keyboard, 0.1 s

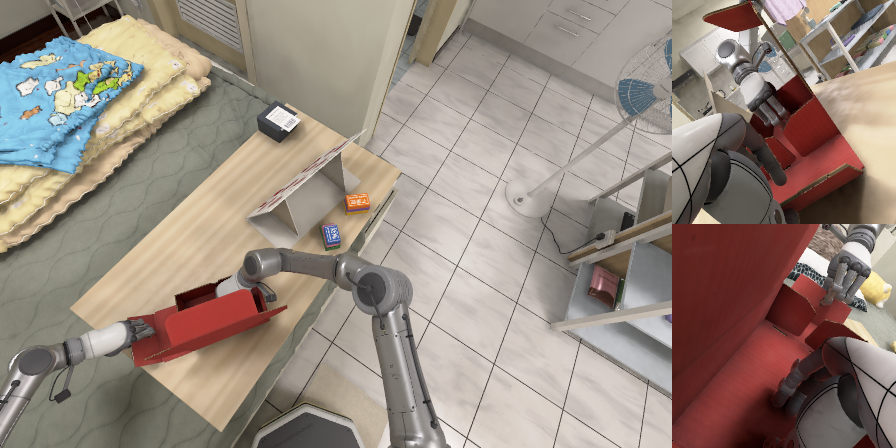R -197 1011 192, 2 100 -5, -92 0 -38, 29, tips 15 27 133, 25 72 135, 7 72 134, -11 44 70. L -428 982 87, 26 95 19, -83 32 -45, 14, tips 16 -28 122, 18 -69 124, 7 -47 80, -11 -43 71. Base. Camera 1140, 10 90 43, 99 -11 0

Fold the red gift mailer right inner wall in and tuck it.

R> z5 L> d3 r2 w1 k1 j2 x3 thumb -1 5 0 index 1 1 0
